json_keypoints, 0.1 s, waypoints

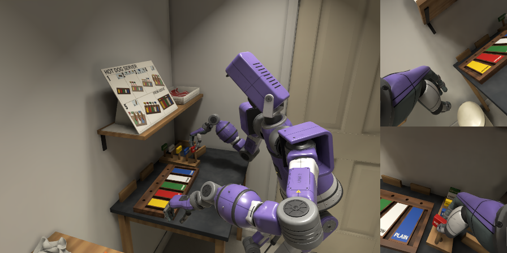R 362 -482 141, 18 30 -94, 86 -52 0, 7, tips 17 35 124, 16 58 126, 4 56 125, -12 52 120. L 505 147 143, 22 -13 -97, -84 48 -26, 25, tips 15 -27 124, 21 -67 125, 4 -67 126, -13 -67 122. Base. Camera 523 907 792, -9 -94 -34, -99 11 -2
{"right": {"points": [340.4, -517.4, 253.2, 350.1, -474.9, 140.6, 373.4, -489.0, 140.6], "thumb": [16.8, 35.0, 123.9], "index": [15.9, 58.4, 125.5], "middle": [4.2, 56.0, 124.7], "ring": [-12.2, 51.9, 120.5]}, "left": {"points": [478.0, 162.8, 258.5, 485.8, 157.6, 136.7, 523.3, 135.9, 148.3], "thumb": [14.9, -26.8, 124.3], "index": [21.2, -66.7, 125.3], "middle": [3.6, -66.5, 125.6], "ring": [-12.7, -67.0, 121.7]}, "base": [0.0, 0.0, 0.000]}

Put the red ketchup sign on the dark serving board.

{"right": {"points": [356.2, -493.9, 254.5, 367.5, -453.3, 141.7, 384.6, -463.7, 141.5], "thumb": [16.8, 64.0, 110.0], "index": [19.8, 37.4, 116.5], "middle": [4.7, 50.3, 122.3], "ring": [-11.9, 51.4, 120.2]}, "left": {"points": [477.9, 163.3, 258.6, 486.3, 157.8, 137.0, 523.3, 136.6, 148.5], "thumb": [15.1, -27.5, 124.5], "index": [21.2, -66.2, 125.1], "middle": [3.7, -66.4, 125.5]}}
